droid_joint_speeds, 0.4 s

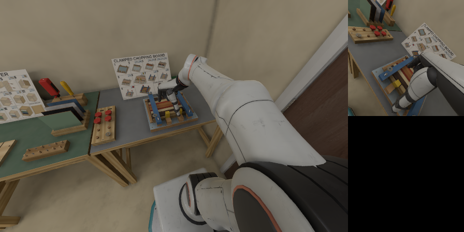R joints 14 -20 123 14 58 -67, 495 0 152, 2 1 -100, 91 41 2, 98, tips 21 -16 175, 21 146 177, 9 62 106, -14 57 94, -30 55 84. Torso joints 369. Base. Head -19 47. Camera 16 130 595, 65 -22 -73, -33 -94 0

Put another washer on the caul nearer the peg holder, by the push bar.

[0.03, 0.19, -0.18, 0.11, 0.37, -0.72, 0.43, 0.000, 0.039, 0.006, 0.000, -0.042, 0.006, 0.000, 0.000, 0.000, 0.000, 0.000, 0.000, 0.000, 0.000, 0.000, 0.000, 0.000, 0.000, 0.000, 0.00, 0.00]
